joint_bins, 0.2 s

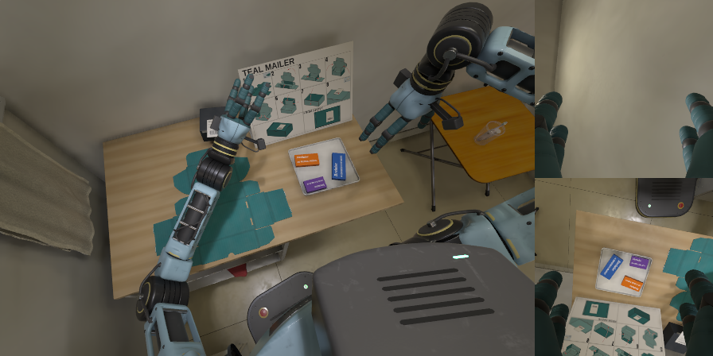R joints 18 128 9 119 -44 95 118, 322 -327 1222, 0 0 -100, 0 100 0, 112, tips 19 -66 131, 19 66 131, -19 66 131, -19 -66 131. L joints 46 14 -51 93 38 11 -26, 567 -104 1245, 47 -71 51, 70 -4 -71, 112, tips 19 66 131, 19 -66 131, -19 -66 131, -19 66 131. Torso joints 735. Base. Camera 152 75 1701, 38 -20 -90, -48 -87 -1

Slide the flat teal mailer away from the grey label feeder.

128 128 128 129 128 128 128 255 128 128 128 128 128 128 128 128 128 128 128 128 87 134 154 151 185 89 132 255 128 128 128 128 128 128 128 128 128 128 128 128 129 128 128 128
